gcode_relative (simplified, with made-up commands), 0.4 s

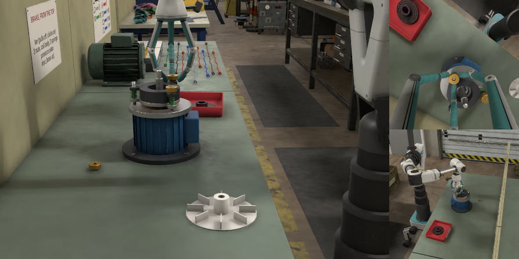R 469 -223 180, 0 0 -100, -7 100 0, 27, tips 0 -21 199, 16 11 199, -18 10 199. Base. Camera 429 1027 466, -1 -95 -32, -100 1 -1

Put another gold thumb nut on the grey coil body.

G91 G1 X0.4 Y0.3 Z2.1 A0.1 B0.0 C51.3 S43.7
M100 (thumb) 0.0 -6.7 0.0
M100 (index) 7.7 4.2 0.1
M100 (middle) -5.4 3.6 0.0
